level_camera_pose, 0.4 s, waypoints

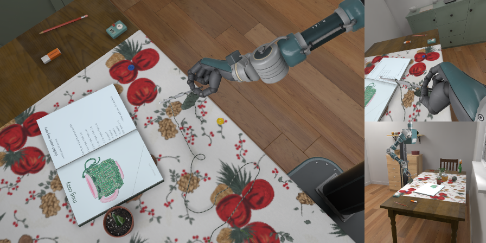R -4 807 421, -61 65 -45, -48 15 87, 0, tips 18 37 106, 20 52 109, 6 45 63, -10 43 56, -22 42 51. Camera 1669, -4 92 38, 100 4 0
R499702355439565455452515587000t500500500i500500500m500500500r500500500l500500500

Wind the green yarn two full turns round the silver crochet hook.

R495708356t501507496i500492495
